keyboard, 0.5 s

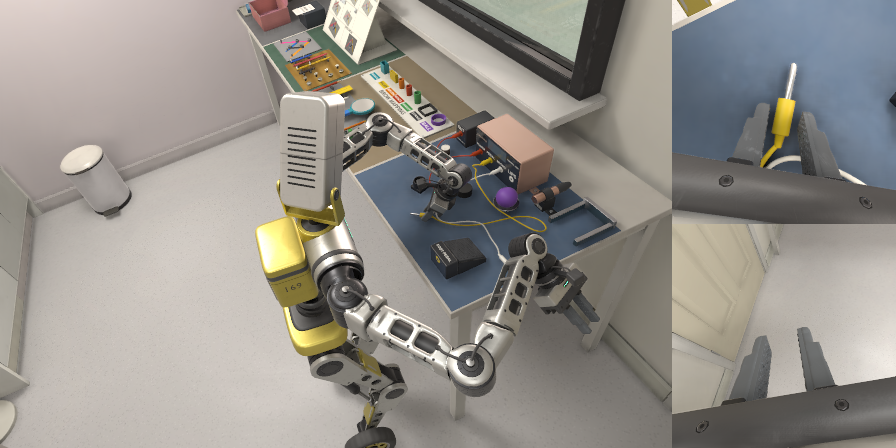R 382 962 516, 54 65 -54, -71 0 -71, 27. L 100 1138 1051, -46 87 16, 33 0 94, 28. Base. Camera 1153, -13 73 67, 98 18 0

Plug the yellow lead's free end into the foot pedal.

L> x28
